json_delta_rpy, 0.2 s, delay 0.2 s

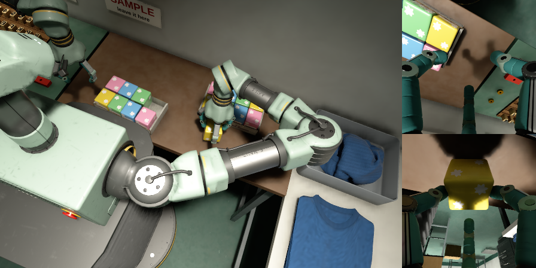R 347 -280 98, -18 -5 -98, -25 -96 9, 64, tips 0 -40 146, 35 20 146, -34 20 146. L 328 198 165, 0 0 -100, -82 57 0, 69, tips 0 43 147, 37 -21 147, -37 -21 147. Base. Camera -80 -315 907, 44 8 -90, 36 -93 9

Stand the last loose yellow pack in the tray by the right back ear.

{"right": {"position": {"x": 4.9, "y": 26.1, "z": 8.8}, "rotation": {"roll": -0.4, "pitch": 0.0, "yaw": 10.1}, "grip": 0.41, "thumb": {"thumb_x": 0.0, "thumb_y": 2.2, "thumb_z": -0.2}}}
